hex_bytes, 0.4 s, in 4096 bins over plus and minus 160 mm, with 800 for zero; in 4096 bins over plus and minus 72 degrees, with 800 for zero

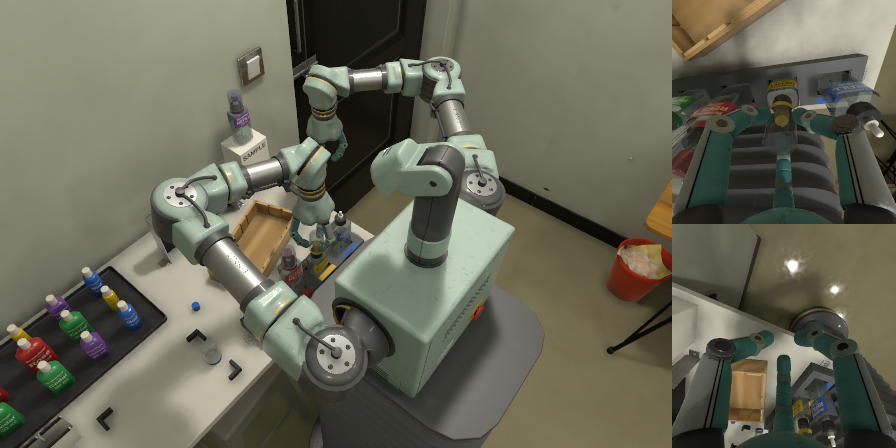R -44 927 1012, 0 100 0, 71 0 -70, 28, tips 0 -22 147, 19 11 146, -19 11 147. L -62 923 726, 3 100 -8, 30 6 95, 30, tips 0 20 146, 20 -14 146, -21 -13 146. Base. Camera 1958, -1 77 64, 100 2 0

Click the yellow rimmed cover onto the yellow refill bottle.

800800800800800800CDB80080080080080080080080080080280B853800800800E57800800800800800800800800800800800800
